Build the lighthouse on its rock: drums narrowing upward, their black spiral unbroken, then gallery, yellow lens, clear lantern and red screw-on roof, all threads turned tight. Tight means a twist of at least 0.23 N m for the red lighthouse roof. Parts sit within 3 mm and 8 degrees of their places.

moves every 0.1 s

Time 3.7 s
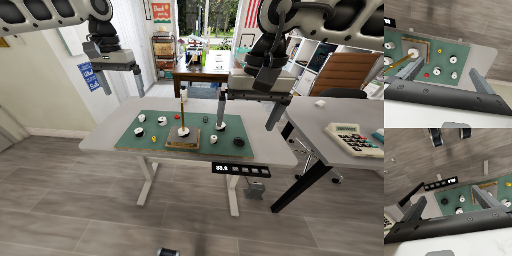C539 R534554316500600500401500514110e598509282 L445550352500600500401500514110e405506294 E508540

hold
R500497500 L500497500
R500490500e500491500 L500490500e500491500
R500483500e500482500 L500483500e500482500
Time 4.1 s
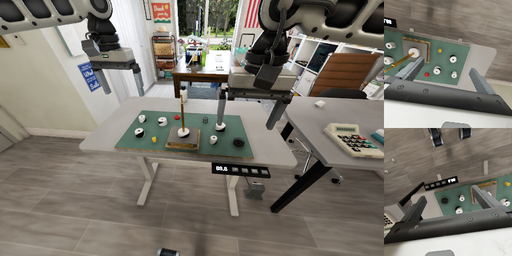C539 R534553316500600500401500514110e597510282 L445549352500600500401500514110e405507294 E508540

R500481500e500479500 L500481500e500479500
R500485500e500484500 L500485500e500484500
R500492500e500492500 Le500491501
hold
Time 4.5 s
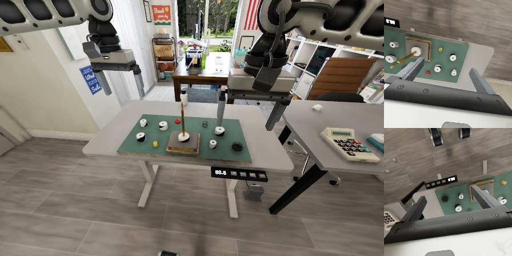C539 R534554316500600500401500514110e597510282 L445550352500600500401500514110e405506294 E508539

L500500500
hold
hold
hold
L500500501
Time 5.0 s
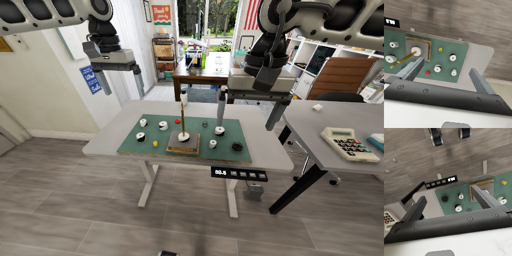C539 R534554316500600500401500514110e598509282 L445550352500600500401500514110e405505294 E508540

L499500502502501501500
L499499505505501502500
L498497508508501503500
L498496511510502504500
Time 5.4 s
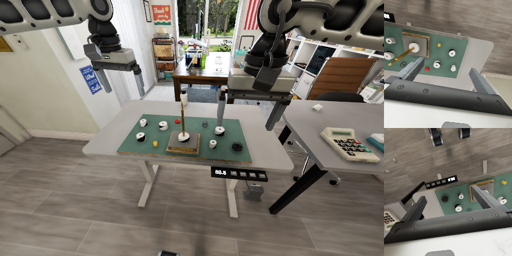C539 R534554316500600500401500514110e598509282 L445549355497600509401495515110e404505293 E508540

L498495514513504505500
L498492516516505506500e497493494
L499489518518507506500e497491492
L502485520520508507500e497492492
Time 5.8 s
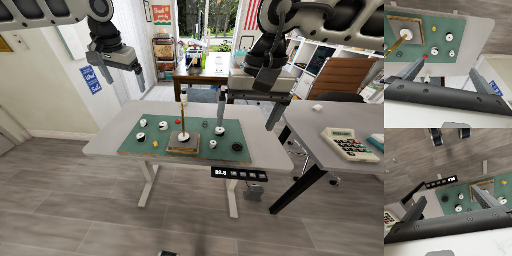C539 R534554316500600500401500514110e598510282 L444546361490595530403484520110e403503291 E508540

L504481521522510508500e496493492
L508476521525512508500e495493490
L513472520527515507500e494493489
L520467518528518507500e493494488
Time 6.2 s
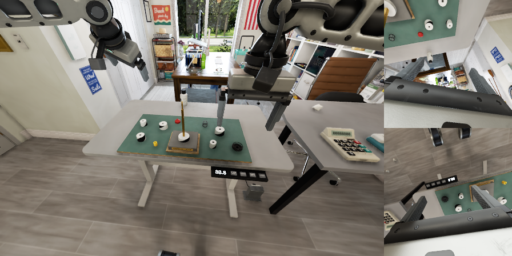C539 R534554316500600500401500514110e598510282 L449535371490573568412461529110e401499287 E508540

L526464514529521506500e492495488
L533463509528524505500e491497488
L538464504527526503500e491500490
L540469499524527501500e490504491
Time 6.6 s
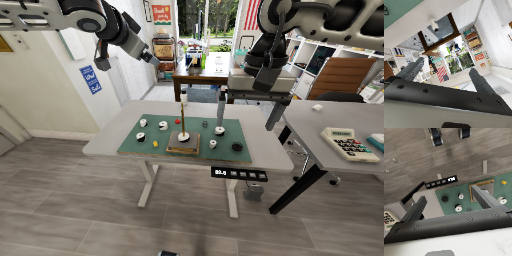C539 R534554316500600500401500514110e597509282 L464519375516539591428442538110e398498282 E508540

L539473494521527499500e490506493
L536478490518527498500e490509495
L532482486516527497500e490511496
L528487483514526496500e489513496
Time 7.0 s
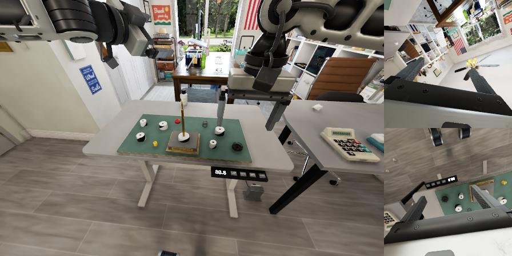C539 R534554316500600500401500514110e598509282 L479510370552514584443432547110e394501279 E508540

L524490479512526497500e490514497
L519494476512526498500e490515497
R500500500 L516496471513527500500e490515497
L514501465513528504500e491514497
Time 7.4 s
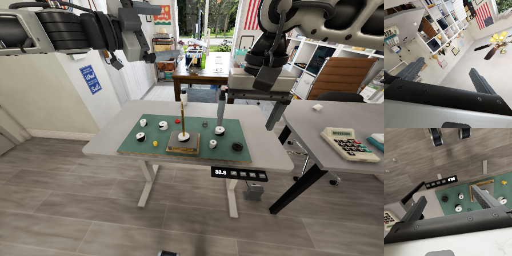C539 R534554316500600500401500514110e598509282 L487508358581501558463424553110e389507278 E508540

L511502460517528507500e492512496
L509509455520528512500e493510496
L507514452525528516500
L504521451530528520500
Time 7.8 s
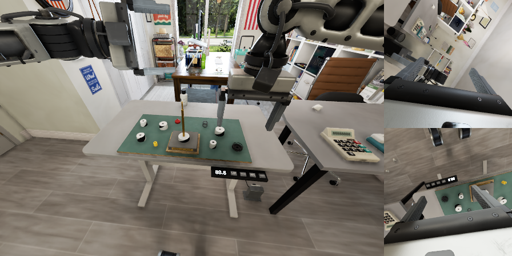C539 R534554316500600500401500514110e598510282 L490513339597507521499405532110e386512276 E508540

L499527455534527523500e498504498
L493531463535526525500e499502499
L488533472533523525500
L484532480532521525500e500499500
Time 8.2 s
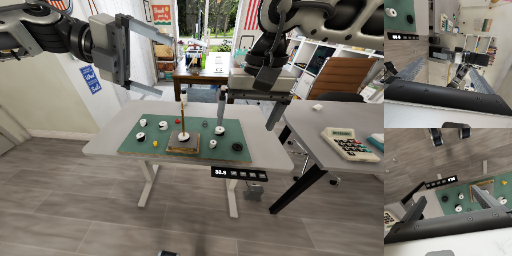C539 R534554316500600500401500514110e598509282 L487526324592539497537410476110e385512275 E508540

L480531487530520525500
L476529494527518524500
L474525499524516523500
L473521503522515522500e501498500
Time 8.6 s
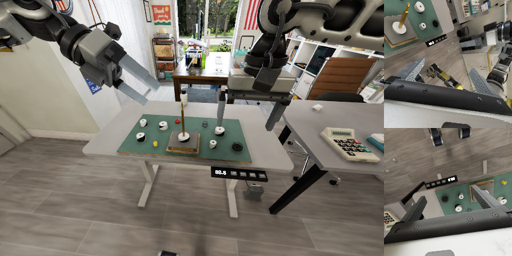C539 R534554316500600500401500514110e598510282 L476538322571570497551445435110e385511274 E508540

L472518507519513521500e501501502
L472514509516511520500
L474510509514509518500
L476507508513508516500
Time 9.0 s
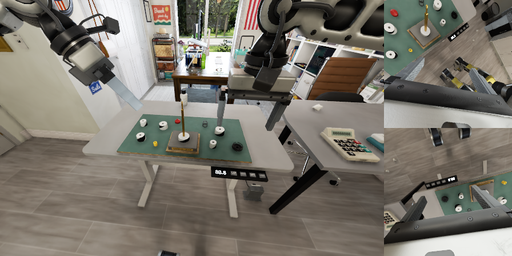C539 R534554316500600500401500514110e598509282 L464543325549587506551478417110e386511274 E508540

L478505508510506514500
L481503508508505512500
L485502507507504510500e500501501
L488501505505503508500e500502502
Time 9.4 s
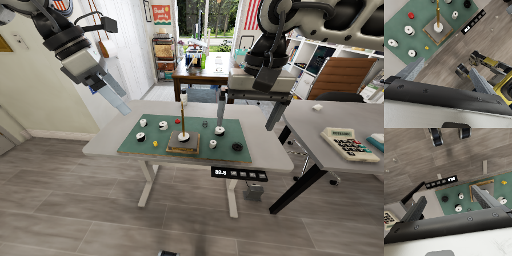C539 R534554316500600500401500514110e598510282 L456545329534593514546497411110e385511274 E508540

L491500503503501505500
L496500502502500503500
L499500500
hold
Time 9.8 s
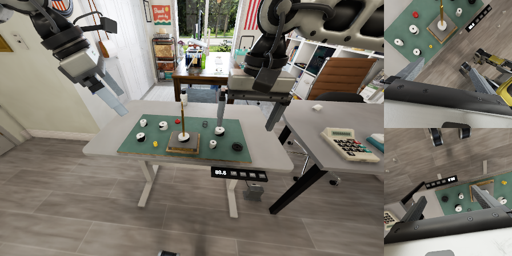C539 R534554316500600500401500514110e598510282 L455545329530594516546500411110e385511274 E508540

hold
B501500501
B509500506
B523500514
B539501523
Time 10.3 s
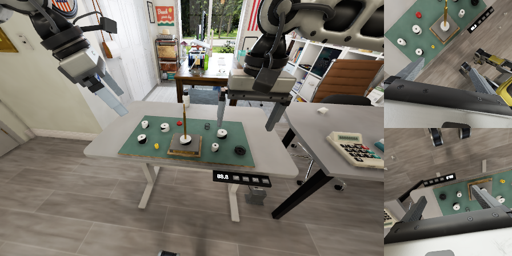C539 R534554316500600500401500514110e598510280 L455544329530594516546501411110e385511274 E508539

B550501530
L499501501 B556502534
B556502535
R499500500 B552502532
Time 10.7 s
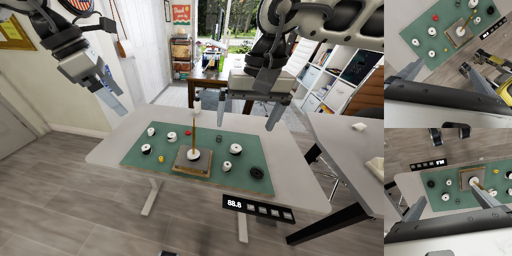C539 R534554316500600500401500514110e598510278 L454545329530594516546500411110e386511272 E508540

L500500500 B544501527
B531500520
B516500510
hold
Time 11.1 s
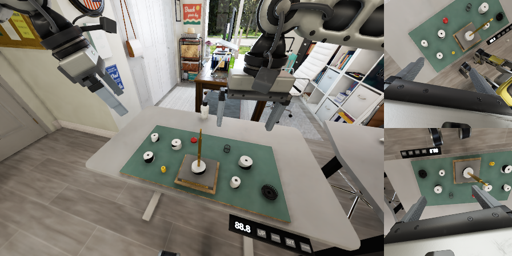C539 R534554315500600500401500514110e597510282 L454545329530594516546500411110e385511273 E508540

hold
hold
hold
hold
R501500500
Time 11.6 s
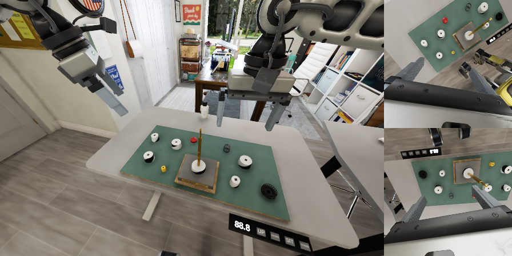C539 R534554316500600500401500514110e597510282 L455545329530594516546500411110e385511274 E508540

hold
hold
hold
E497508
E489525
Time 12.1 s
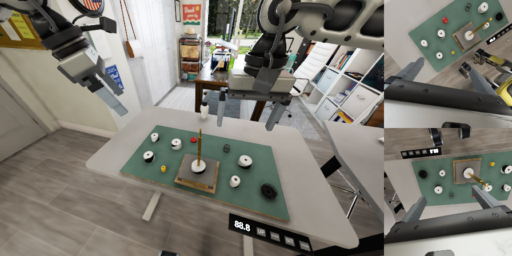C539 R534554316500600500401500514110e598509283 L454545329530594516546500411110e385511274 E508540

E483539
E483538
hold
hold
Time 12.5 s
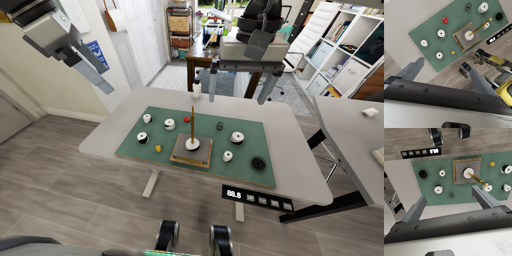C548 R529551319500600500400500507110e594507290 L448542327529594518552500414110e383508268 E504548

hold
hold
hold
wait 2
R500500500500518500461 L503506504500502499500
